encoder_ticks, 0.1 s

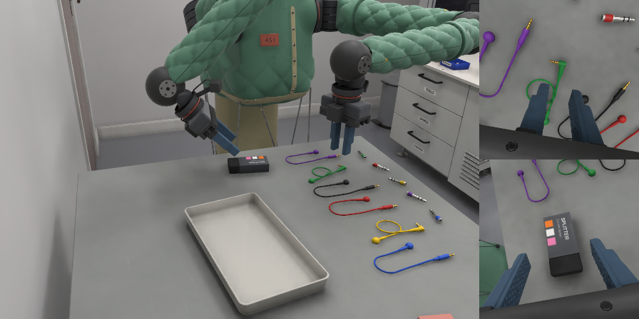R joints 125 -15 131 122 -95 -93 14, 623 -370 73, 19 68 -71, 96 -27 0, 72. L joints 92 15 -90 95 91 -90 5, 736 -136 68, 0 0 -100, 96 26 0, 25. Torso joints 533. Camera 1528 -729 526, -82 34 -46, 39 92 0
3465,1873,3537,3436,967,991,2204,72,3093,2222,1024,3130,3088,1021,2107,25,533

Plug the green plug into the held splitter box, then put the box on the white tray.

3444,1883,3551,3431,982,1006,2190,72,3075,2222,1014,3128,3071,1034,2105,25,532
